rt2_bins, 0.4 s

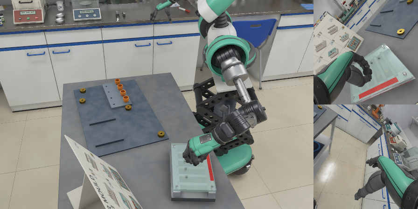R 390 -308 207, 0 0 -100, 100 0 0, 96, tips 15 -12 123, 21 106 124, 4 106 125, -13 107 122, -28 104 102. L 252 712 92, 2 0 -100, -100 -4 -2, 20, tips 15 -28 124, 23 -63 125, 7 -63 125, -9 -41 58, -19 -35 58. Base. Camera 398 1369 844, 0 -79 -61, -100 -2 3

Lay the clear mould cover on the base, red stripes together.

0 128 128 128 128 128 128 0 128 128 128 128 128 128 128 128 128 128 128 128 128 128 128 128 129 123 128 128 128 240 127 137 132 129 123 130 129 123 131 128 128 128 127 128 128 128 128 128
